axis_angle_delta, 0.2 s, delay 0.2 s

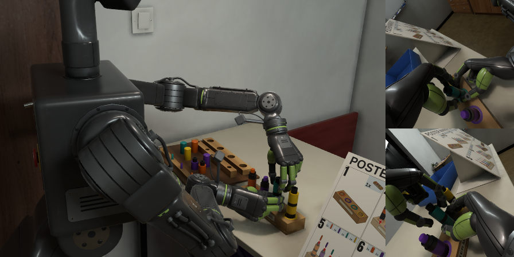R 525 86 822, 94 21 -28, 22 -98 0, 17, tips 15 30 124, 23 62 125, 8 62 125, -10 43 56, -22 41 51. L 532 90 863, 0 1 -100, 2 100 1, 32, tips 15 -23 124, 24 -70 125, 6 -70 125, -10 -40 62, -21 -39 57. Base. Camera -63 -747 1405, 35 87 -36, 93 -37 2

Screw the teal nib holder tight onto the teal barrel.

right position: 0.0 -0.1 0.0; rotation: 0.80 0.31 -0.52 0.1; gripper: 0.2; thumb: 0.2 3.0 -1.2; index: -0.2 -1.3 -0.5; middle: -0.3 -1.7 -0.8; ring: 0.0 0.0 0.0; little: 0.1 0.0 0.1
left position: -0.3 -0.2 0.1; rotation: 0.00 -0.01 1.00 39.7; gripper: 3.1; thumb: 0.0 0.0 0.0; index: 0.0 -0.1 0.0; middle: 0.0 0.0 0.0; ring: 0.0 0.0 0.4; little: 0.0 0.0 0.2
base: 0.0 0.0 0.0
